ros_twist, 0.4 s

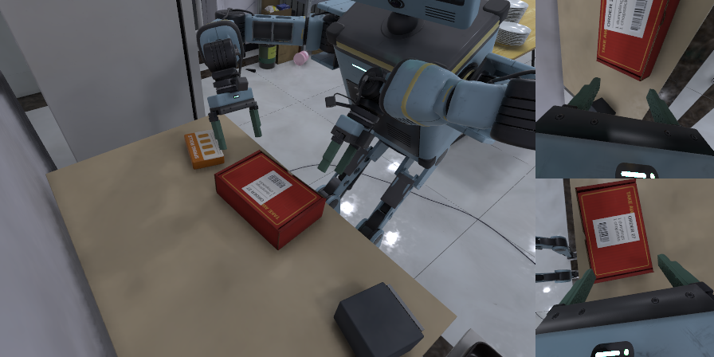R 531 -125 169, 9 51 -86, 99 8 15, 110. L 418 96 168, 57 4 -82, -82 -5 -57, 82. Base. Camera 908 437 684, -46 -55 -70, -78 62 3

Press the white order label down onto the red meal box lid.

right_twist: {linear: {x: 0.005, y: -0.072, z: 0.021}, angular: {x: 0.00, y: 0.00, z: 0.00}}
right_gripper: {position: 0.110}
left_twist: {linear: {x: 0.011, y: 0.058, z: 0.022}, angular: {x: -0.01, y: 0.17, z: 0.00}}
left_gripper: {position: 0.110}
cmd_vel: {linear: {x: 0.000, y: 0.000}, angular: {z: 0.000}}
